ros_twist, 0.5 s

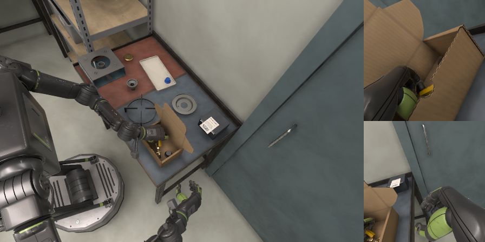R 492 -371 140, 19 75 -63, 97 -25 0, 34, tips 15 23 124, 21 71 125, 4 71 125, -12 72 122, -28 74 109. L 510 -100 11, 29 9 -95, -92 31 -25, 4, tips 18 -33 106, 18 -60 108, 6 -45 62, -10 -43 56, -22 -42 51. Base. Camera 298 -475 997, 32 38 -87, 88 -46 13

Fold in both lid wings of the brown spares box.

right_twist: {linear: {x: 0.000, y: 0.000, z: 0.000}, angular: {x: 0.00, y: 0.00, z: 0.00}}
right_gripper: {position: 0.033}
right_thumb: {thumb_x: 0.000, thumb_y: 0.000, thumb_z: 0.000}
right_index: {index_x: 0.000, index_y: 0.000, index_z: 0.000}
right_middle: {middle_x: 0.000, middle_y: 0.000, middle_z: 0.000}
right_ring: {ring_x: 0.000, ring_y: 0.000, ring_z: 0.000}
right_little: {little_x: 0.000, little_y: 0.000, little_z: 0.000}
left_twist: {linear: {x: 0.000, y: 0.000, z: 0.000}, angular: {x: 0.00, y: 0.00, z: 0.00}}
left_gripper: {position: 0.010}
left_thumb: {thumb_x: 0.000, thumb_y: 0.010, thumb_z: 0.002}
left_index: {index_x: 0.000, index_y: -0.011, index_z: 0.000}
left_middle: {middle_x: 0.000, middle_y: 0.001, middle_z: 0.010}
left_ring: {ring_x: 0.001, ring_y: 0.002, ring_z: 0.007}
left_little: {little_x: 0.000, little_y: 0.003, little_z: 0.006}
cmd_vel: {linear: {x: 0.000, y: 0.000}, angular: {z: 0.000}}
